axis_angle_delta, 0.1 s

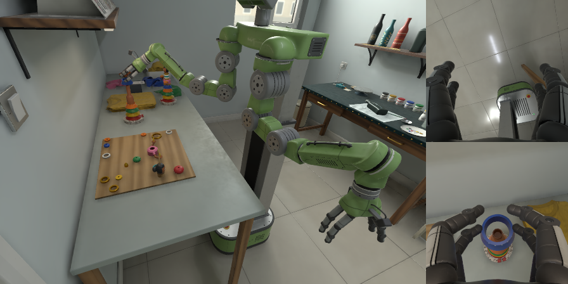R 614 -494 294, 80 -14 -58, -17 -98 0, 33, tips 18 -26 145, 18 23 144, -18 33 146, -18 -33 146. L 29 659 124, -2 19 -98, 93 -36 -9, 126, tips 18 74 147, 18 -74 147, -18 -74 147, -18 74 147. Base. Camera 556 833 664, -31 -77 -56, -94 35 4

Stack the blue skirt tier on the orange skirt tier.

right position: 0.0 0.0 -0.7; gripper: 3.3; thumb: 0.0 0.0 0.0; index: 0.0 0.0 0.0; middle: 0.0 -1.1 -0.2; ring: 0.0 1.1 -0.3
left position: 0.0 0.0 0.0
base: 0.0 0.0 0.0
